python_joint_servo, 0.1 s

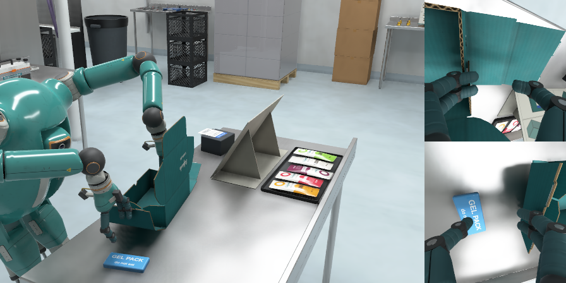R joints 82 86 -64 103 102 -68 -54, 509 -305 99, 15 26 -96, 1 97 26, 71, tips 0 -45 145, 12 42 146, -12 44 147. L joints 123 46 -109 99 90 -74 -13, 528 140 78, 21 28 -94, -3 96 28, 48, tips 0 33 130, 12 -31 130, -12 -33 131. Torso joints 439. Base. Camera 1009 -1302 797, -21 90 -37, 97 23 1
right.servo_j([1.433, 1.508, -1.122, 1.800, 1.781, -1.188, -0.936])
right.gripper.move(0.071)
right.move_thumb(0.000, -0.045, 0.145)
right.move_index(0.012, 0.042, 0.146)
right.move_middle(-0.012, 0.044, 0.147)
left.servo_j([2.151, 0.807, -1.903, 1.733, 1.564, -1.288, -0.231])
left.gripper.move(0.048)
left.move_thumb(0.000, 0.033, 0.130)
left.move_index(0.012, -0.031, 0.130)
left.move_middle(-0.012, -0.033, 0.131)
torso.move(0.439)
base.move(0.000, 0.000, 0.000)

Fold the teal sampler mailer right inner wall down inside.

right.servo_j([1.422, 1.480, -1.085, 1.803, 1.847, -1.150, -0.940])
right.gripper.move(0.072)
right.move_thumb(0.000, -0.045, 0.146)
right.move_index(0.012, 0.045, 0.146)
right.move_middle(-0.012, 0.043, 0.147)
left.servo_j([2.146, 0.795, -1.914, 1.731, 1.559, -1.293, -0.230])
left.gripper.move(0.051)
left.move_thumb(0.000, 0.033, 0.129)
left.move_index(0.012, -0.034, 0.132)
left.move_middle(-0.012, -0.036, 0.133)
